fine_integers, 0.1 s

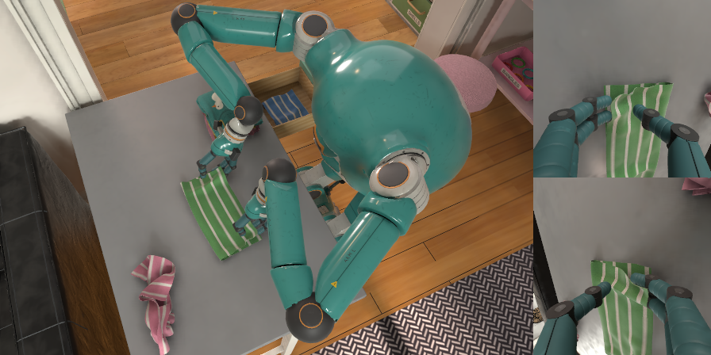R 453 -68 735, 52 9 -85, -84 -13 -53, 27, tips 0 -24 145, 12 20 146, -12 21 146. L 402 126 734, 31 5 -95, 94 15 31, 28, tips 0 24 145, 12 -22 146, -12 -22 146. Base. Camera 522 530 1740, -18 -46 -87, -94 34 2
45310,-6783,73493,-20370,17318,-4819,2685,0,-2377,14525,1152,1954,14633,-1151,2083,14628,40228,12609,73397,18836,22190,3533,2843,0,2359,14480,1152,-2219,14618,-1151,-2169,14611,0,0,0

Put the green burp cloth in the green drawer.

44893,-6859,73591,-20596,17503,-4592,3137,0,-2470,14515,1151,2413,14617,-1151,2394,14605,39905,12532,73506,19018,22397,3176,3036,0,2475,14547,1152,-2313,14707,-1152,-2347,14707,6,6,-3
